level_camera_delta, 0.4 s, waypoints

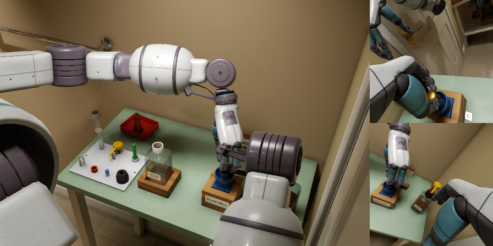R 202 663 570, 0 100 0, 57 0 82, 119, tips 21 -14 152, 30 130 154, 6 130 155. L 115 752 773, 1 100 0, -27 0 96, 17, tips 25 -40 152, 33 -76 153, 9 -80 154. Camera 918, 0 62 78, 100 0 0

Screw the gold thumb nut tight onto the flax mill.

R501501500500500500500 L503499499500520500504t500502500i500498500m499497500
